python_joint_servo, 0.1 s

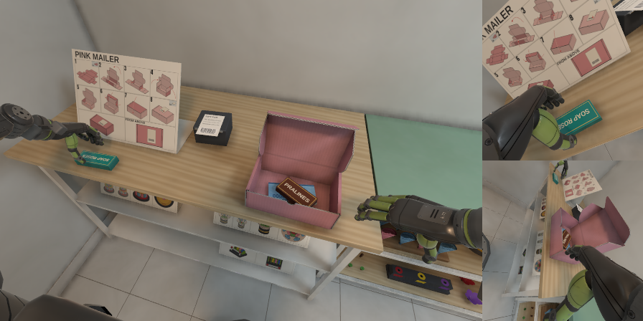R joints 27 71 -32 128 78 -58 -20, 385 -225 116, 16 -4 -99, 45 89 3, 96, tips 15 -22 117, 21 116 118, 3 116 119, -12 117 115, -28 113 96. L joints 88 77 -115 54 135 -38 -40, 470 641 56, 1 -8 -100, -100 -7 0, 70, tips 15 -4 124, 21 -89 125, 4 -89 125, -13 -90 121, -27 -88 109. Torso joints 427. Base. Head 16 47. Camera 98 23 576, 66 19 -73, 27 -96 0
right.servo_j([0.478, 1.239, -0.556, 2.242, 1.368, -1.019, -0.347])
right.gripper.move(0.096)
right.move_thumb(0.015, -0.022, 0.117)
right.move_index(0.021, 0.116, 0.118)
right.move_middle(0.003, 0.116, 0.119)
right.move_ring(-0.012, 0.117, 0.115)
right.move_little(-0.028, 0.113, 0.096)
left.servo_j([1.528, 1.352, -2.001, 0.939, 2.360, -0.662, -0.690])
left.gripper.move(0.070)
left.move_thumb(0.015, -0.004, 0.124)
left.move_index(0.021, -0.089, 0.125)
left.move_middle(0.004, -0.089, 0.125)
left.move_ring(-0.013, -0.090, 0.121)
left.move_little(-0.027, -0.088, 0.109)
torso.move(0.427)
base.move(0.000, 0.000, 0.000)
head.move(0.279, 0.820)

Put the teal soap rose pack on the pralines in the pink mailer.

right.move_middle(0.004, 0.117, 0.119)
right.move_little(-0.028, 0.114, 0.096)
left.servo_j([1.428, 1.319, -1.962, 0.878, 2.466, -0.643, -0.786])
left.gripper.move(0.068)
left.move_thumb(0.015, -0.008, 0.124)
left.move_index(0.021, -0.086, 0.125)
left.move_middle(0.004, -0.086, 0.125)
left.move_ring(-0.013, -0.087, 0.121)
left.move_little(-0.028, -0.089, 0.109)
head.move(0.277, 0.820)
